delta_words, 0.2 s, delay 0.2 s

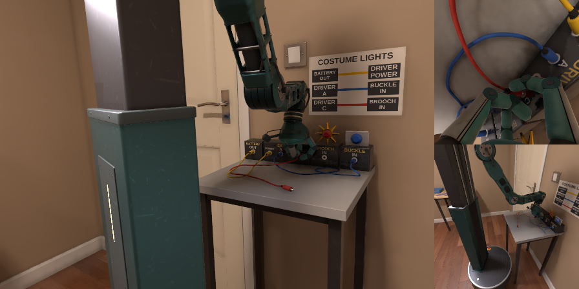R 270 250 992, 23 92 32, 51 -39 76, 22, tips 0 29 104, 12 7 135, -12 7 135. Base. Camera 273, -1 18 98, 100 5 0

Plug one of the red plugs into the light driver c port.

R right 7 up 2 away 11 tipaway 0 close 15t500500502i492496494m508496494
